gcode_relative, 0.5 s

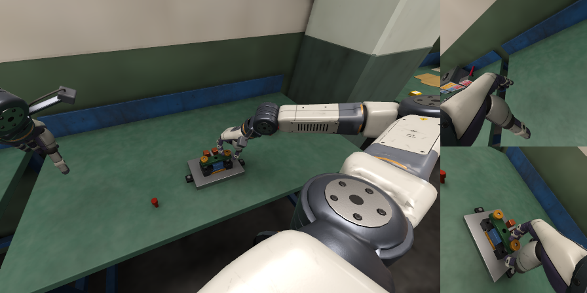R 414 -428 100, 1 0 -100, 99 15 1, 38, tips 16 25 124, 24 72 125, 9 82 128, -10 41 66, -21 39 60. L 625 -1 253, 0 0 -100, -100 0 0, 96, tips 15 12 123, 21 -106 124, 4 -106 125, -13 -107 122, -28 -104 102. Base. Head -46 43. Camera 108 -58 586, 51 -53 -68, -72 -69 0

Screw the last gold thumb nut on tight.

T1 G91 G1 X33.0 Y-16.0 Z0.3 A0.0 B0.0 C0.0 S28.1
T1 M100 (index) -0.4 -2.6 0.1
T1 M100 (middle) -0.8 -1.4 -0.6
M100 (base) -0.1 -0.2 -0.1
